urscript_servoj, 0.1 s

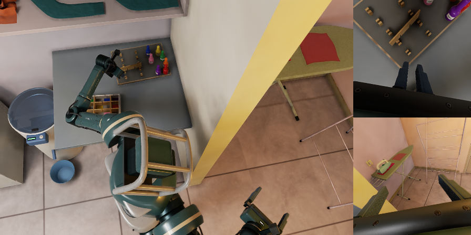R joints 23 66 41 142 -95 90 33, 353 -315 485, 91 24 -33, 24 -97 -5, 110. L joints -44 41 67 101 -113 84 -15, 211 648 113, 38 10 -92, 31 -95 3, 17. Torso joints 483. Base. Camera -42 -220 1433, 27 33 -91, 85 -52 6
servoj([0.4047, 1.1572, 0.7204, 2.4803, -1.6503, 1.5661, 0.5793]) # right
rq_move(0) # right
servoj([-0.7757, 0.7228, 1.1670, 1.7701, -1.9757, 1.4584, -0.2667]) # left
rq_move(216) # left
set_torso([0.483])
set_base([0.000, 0.000, 0.0000])

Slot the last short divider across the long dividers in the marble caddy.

servoj([-0.7274, 0.8427, 1.1158, 1.5884, -1.8922, 1.4279, -0.4782]) # left
set_base([0.000, 0.000, 0.0001])
